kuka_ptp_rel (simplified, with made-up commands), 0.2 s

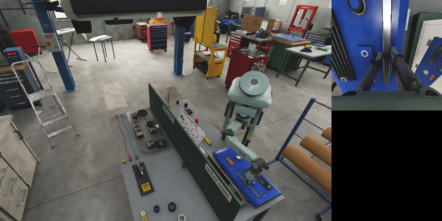R joints 20 102 -84 67 -81 100 -2, 829 152 95, 0 0 -100, 76 -65 0, 17. Torso joints 596. Base. Camera 1756 -102 1317, -72 -36 -59, -45 90 0

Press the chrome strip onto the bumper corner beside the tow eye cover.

PTP_REL {A1 0.05, A2 -0.52, A3 -0.34, A4 0.22, A5 -0.29, A6 -0.49, A7 0.05}
GRIP(9.1)
